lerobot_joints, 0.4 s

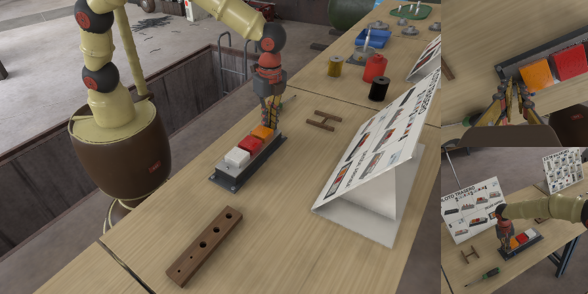R joints -19 17 26 80 0 57 41, 621 209 64, 1 0 -100, -37 -93 0, 8. Torso joints 73. Base. Camera 1005 -462 628, -51 56 -65, 78 62 -8
{"j1.pos": -19.4, "j2.pos": 17.1, "j3.pos": 25.6, "j4.pos": 80.0, "j5.pos": 0.1, "j6.pos": 56.7, "j7.pos": 41.1, "grip.pos": 6, "t1.pos": 72.7, "forward.pos": 0.0, "left.pos": 0.0, "turn_left.pos": 0.0}

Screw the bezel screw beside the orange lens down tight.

{"j1.pos": -19.6, "j2.pos": 17.9, "j3.pos": 25.3, "j4.pos": 79.1, "j5.pos": 0.0, "j6.pos": 56.9, "j7.pos": 95.0, "grip.pos": 5, "t1.pos": 72.7, "forward.pos": 0.0, "left.pos": 0.0, "turn_left.pos": 0.0}
